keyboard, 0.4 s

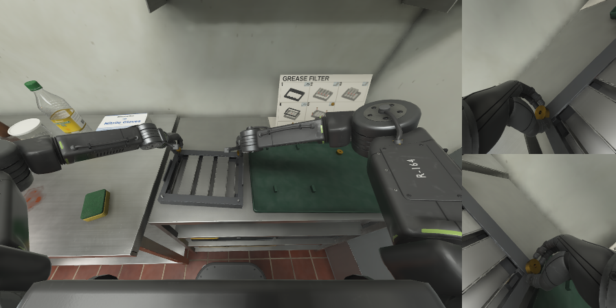R 43 518 438, 0 100 4, -9 -4 100, 28, tips 14 20 105, 21 62 106, 5 58 105, -8 36 47, -18 35 43. L -236 520 452, 1 100 2, -14 2 -99, 25, tips 15 -22 104, 20 -58 105, 6 -62 105, -9 -36 47, -18 -35 43. Base. Head 0 50. Camera 574, 0 77 63, 100 0 0

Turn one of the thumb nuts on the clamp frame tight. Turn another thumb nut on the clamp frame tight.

R> d1 f3 q14 x5 thumb -2 6 0 index -1 -5 -1 middle 0 -4 0 ring 0 0 6 little 0 -2 5 L> d1 f3 q17 thumb -2 -6 1 index 0 -2 1 middle 0 7 0 ring 0 1 5 little 0 2 5
